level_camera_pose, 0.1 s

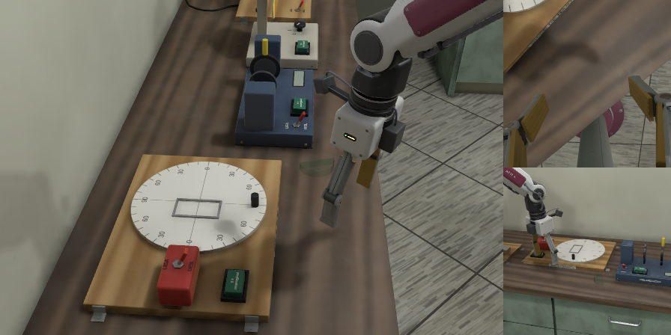R 144 599 693, -8 100 5, 59 1 81, 104. Camera 711, -1 61 79, 100 1 0
R536650423492600505559501581104

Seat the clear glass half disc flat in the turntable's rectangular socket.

R535653439482598508541500591064
